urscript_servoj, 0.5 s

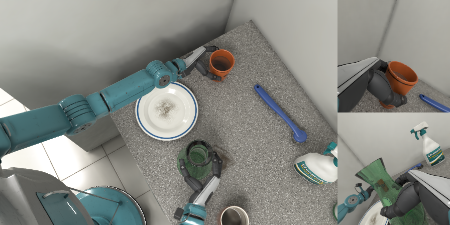R joints 20 24 -40 103 -148 20 -101, 493 4 125, 15 96 -23, 99 -15 0, 67, tips 16 7 125, 21 86 126, 4 92 125. L joints 43 6 -3 44 29 -15 51, 733 229 61, 65 -63 -42, -69 -72 0, 65, tips 15 -6 124, 21 -86 125, 4 -85 125. Torso joints 411. Camera 350 -88 1082, 14 25 -96, 86 -50 0
servoj([0.3555, 0.4264, -0.7063, 1.7901, -2.5782, 0.3423, -1.7601]) # right
rq_move(78) # right
set_thumb([0.016, 0.007, 0.125]) # right
set_index([0.021, 0.086, 0.126]) # right
set_middle([0.004, 0.092, 0.125]) # right
servoj([0.7569, 0.1002, -0.0610, 0.7633, 0.5045, -0.2555, 0.8844]) # left
rq_move(83) # left
set_thumb([0.015, -0.006, 0.124]) # left
set_index([0.021, -0.086, 0.125]) # left
set_middle([0.004, -0.085, 0.125]) # left
set_torso([0.411])

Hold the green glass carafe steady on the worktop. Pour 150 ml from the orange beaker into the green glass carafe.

servoj([0.3548, 0.4262, -0.7060, 1.7903, -2.5786, 0.3433, -1.7598]) # right
rq_move(116) # right
set_thumb([0.017, 0.030, 0.122]) # right
set_index([0.020, 0.072, 0.124]) # right
set_middle([0.004, 0.084, 0.124]) # right
servoj([0.7001, 0.0763, -0.0051, 0.9219, 0.4159, -0.3647, 0.9196]) # left
rq_move(122) # left
set_thumb([0.016, -0.029, 0.122]) # left
set_index([0.020, -0.069, 0.124]) # left
set_middle([0.004, -0.077, 0.124]) # left
